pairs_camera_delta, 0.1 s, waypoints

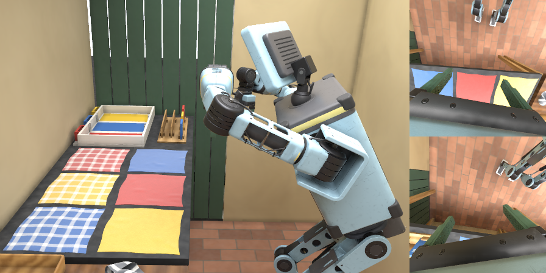R 183 -84 1848, -4 96 29, 48 27 -84, 110. L 39 -30 1468, -3 93 36, -13 36 -93, 110. Base. Camera 1569, 3 -93 -36

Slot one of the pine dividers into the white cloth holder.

R: position x=-12 y=+7 z=-4 rotation rx=+0.2 ry=-10.9 rz=-3.3 | L: position x=+0 y=+0 z=+0
